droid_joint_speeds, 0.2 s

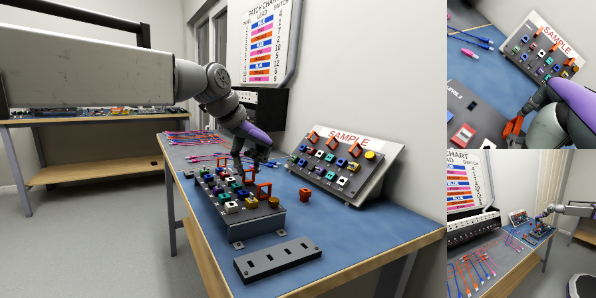R joints -31 88 165 -16 -54 27, 707 367 84, -1 -1 -100, 99 17 -1, 9, tips 15 25 122, 15 66 123, 7 33 71, -8 29 64, -17 31 57. Torso joints 692. Base. Camera 530 -89 285, 22 93 -29, 97 -23 2

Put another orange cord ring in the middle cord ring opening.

[0.00, -0.02, -0.001, 0.00, 0.02, 0.01, 1.00, -0.010, -0.091, 0.035, -0.013, 0.090, 0.029, 0.000, 0.000, 0.000, -0.004, 0.000, 0.007, 0.000, 0.000, 0.000, 0.000, 0.000, 0.000, 0.00]
